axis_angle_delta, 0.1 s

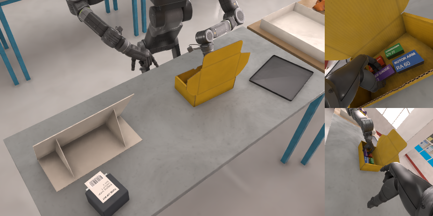R 400 -343 194, 8 16 -98, 41 89 18, 72, tips 15 -12 123, 16 106 124, 6 44 74, -10 40 67, -21 39 60. L 439 7 31, -5 -1 -100, -99 -15 5, 27, tips 17 -23 125, 24 -65 125, 6 -64 123, -10 -43 56, -22 -41 51. Base. Camera 1461 -743 1117, -62 29 -73, 41 91 1

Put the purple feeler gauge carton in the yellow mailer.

right position: 0.0 0.0 0.0; rotation: -0.48 0.55 0.68 0.1; gripper: 7.1; thumb: 0.0 0.0 0.0; index: 0.0 0.0 0.0; middle: 0.0 -0.1 0.0; ring: 0.0 0.0 0.0; little: 0.0 0.0 0.0
left position: -0.3 0.1 -1.0; rotation: -0.02 1.00 -0.01 1.1; gripper: 1.2; thumb: 0.1 -1.9 -0.5; index: -0.1 0.9 -0.2; middle: 0.0 0.5 0.0; ring: 0.0 -0.1 0.0; little: 0.1 0.1 0.1
base: 0.0 0.0 0.0
